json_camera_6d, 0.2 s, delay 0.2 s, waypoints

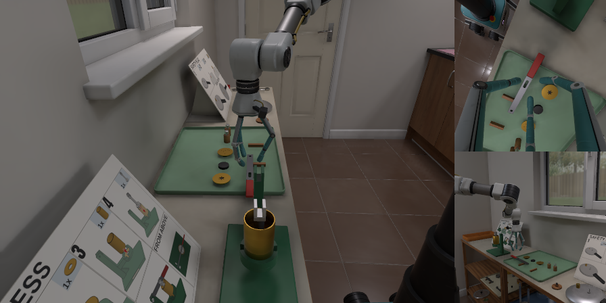R 63 20 815, 5 87 49, -99 -2 13, 47, tips 0 -30 199, 26 15 199, -26 15 199. Base. Camera 525, -4 -87 -50
{"arm": {"position": [0.063, 0.020, 0.815], "rotation": [-0.120, 0.488, -0.864, -0.992, -0.015, 0.129], "gripper": 0.047, "thumb": [0.000, -0.030, 0.199], "index": [0.026, 0.015, 0.199], "middle": [-0.026, 0.015, 0.199]}, "base": [0.000, 0.000, 0.000]}

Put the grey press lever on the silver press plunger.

{"arm": {"position": [0.066, 0.047, 0.868], "rotation": [-0.070, 0.484, -0.872, -0.996, 0.015, 0.088], "gripper": 0.047, "thumb": [0.000, -0.029, 0.199], "index": [0.026, 0.015, 0.199], "middle": [-0.026, 0.015, 0.199]}, "base": [0.000, 0.000, 0.000]}
